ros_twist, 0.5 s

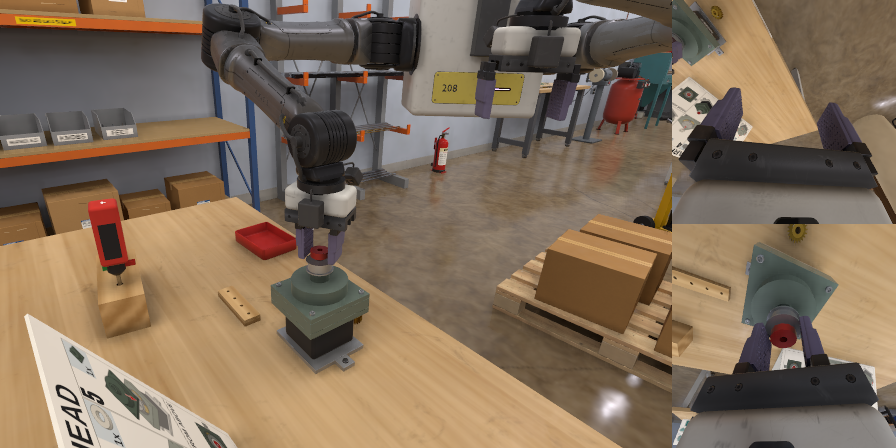R 525 -349 179, 0 0 -100, 33 94 0, 38. L 490 -68 393, 0 0 -100, 0 100 0, 94. Base. Camera 1073 -327 467, -91 0 -41, -1 100 2

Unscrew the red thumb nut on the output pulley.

right_twist: {linear: {x: 0.000, y: 0.000, z: 0.002}, angular: {x: 0.00, y: -0.01, z: -2.03}}
right_gripper: {position: 0.038}
left_twist: {linear: {x: 0.000, y: 0.000, z: 0.000}, angular: {x: 0.00, y: 0.00, z: 0.00}}
left_gripper: {position: 0.094}
cmd_vel: {linear: {x: 0.000, y: 0.000}, angular: {z: 0.000}}
